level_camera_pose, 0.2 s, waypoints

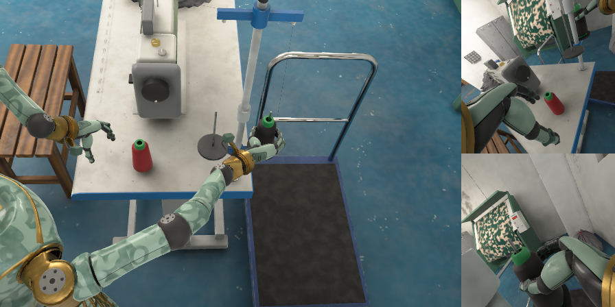R 173 923 686, 14 24 96, 99 0 -14, 46, tips 13 8 104, 18 66 105, 3 68 106. L -254 953 630, 20 97 -11, -47 0 -89, 69, tips 13 0 105, 18 -81 106, 3 -82 105. Camera 1941, 7 83 55, 100 -8 0
R543731422514524596599500486046t500500500i500500500m500500500 L436738408520597489453500411069t500500500i500500500m500500500

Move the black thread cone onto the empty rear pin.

R542730413513524596599500486068t500491500i500515500m500512500 L439741411532594487462500407072t500502500i500499500
